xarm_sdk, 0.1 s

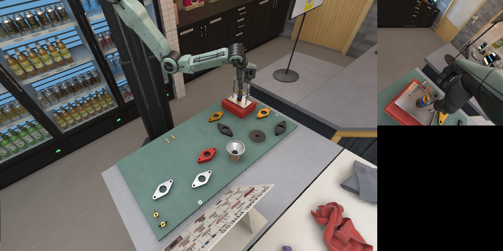R 328 552 1041, 3 2 -100, -50 87 0, 45, tips 11 23 148, 31 87 150, 8 87 150, -13 48 79. Base. Camera 1157 56 1685, -68 12 -72, 27 96 -10
arm.set_servo_cartesian([328.1, 552.4, 1040.6, 179.8, 2.1, -149.9])
arm.set_gripper_position(335)
arm.move_thumb(11.1, 22.8, 148.4)
arm.move_index(31.2, 87.2, 149.7)
arm.move_middle(8.4, 87.5, 149.6)
arm.move_ring(-13.5, 48.4, 79.3)
base.move(0.0, 0.0, 0.0)

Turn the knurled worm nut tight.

arm.set_servo_cartesian([311.2, 549.0, 1039.5, 179.9, 1.9, -149.9])
arm.set_gripper_position(350)
arm.move_thumb(19.1, 20.9, 149.4)
arm.move_index(31.2, 87.3, 149.7)
arm.move_middle(8.4, 87.3, 149.3)
arm.move_ring(-13.5, 48.0, 79.3)
